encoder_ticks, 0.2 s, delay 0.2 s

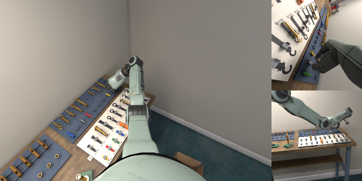R joints -17 46 56 49 -105 -136, 659 344 67, 27 49 -83, -89 45 -2, 10, tips 19 35 149, 21 77 150, 8 53 90, -14 48 80. Torso joints 625. Base. Camera 105 21 752, 63 18 -76, 27 -96 0
1858,2575,2683,2603,854,496,10,19,35,149,21,77,150,8,53,90,-14,48,80,625,0,0,2048

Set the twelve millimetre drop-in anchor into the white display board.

1853,2655,2507,2579,844,346,10,19,35,149,20,77,150,7,52,90,-14,49,79,625,0,0,2048
